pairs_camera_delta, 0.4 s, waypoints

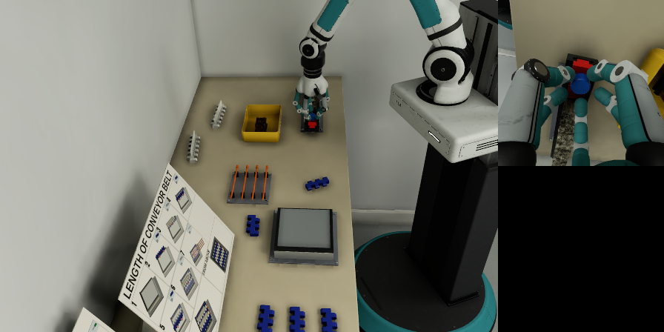R 217 -184 1756, 6 78 63, -68 -43 60, 35, tips 0 -25 146, 24 -8 147, 15 21 147, -15 21 147, -24 -8 146. Base. Camera 1056, -6 -78 -62

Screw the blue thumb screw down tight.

position x=-1 y=+0 z=+0 rotation rx=-3.3 ry=-38.8 rz=-31.1 grip=-1 thumb thumb_x=+0 thumb_y=+0 thumb_z=+0 index index_x=+0 index_y=+0 index_z=+0 middle middle_x=+0 middle_y=+0 middle_z=+0 ring ring_x=+0 ring_y=+0 ring_z=-1 little little_x=+0 little_y=+0 little_z=+0 | base forward=+0 left=+0 turn_left=+0.0
